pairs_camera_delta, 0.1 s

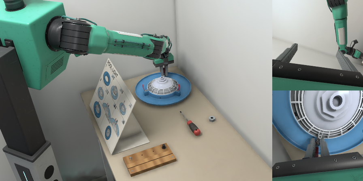R 164 -96 2105, 10 81 58, -95 25 -18, 13. L -213 -264 1788, 92 -37 -10, 37 75 55, 110. Base. Camera 1202, -10 -81 -58

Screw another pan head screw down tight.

R: position x=+0 y=+0 z=+0 rotation rx=-0.1 ry=-0.7 rz=-0.5 | L: position x=+0 y=+0 z=+0 | base forward=+0 left=+0 turn_left=+0.0
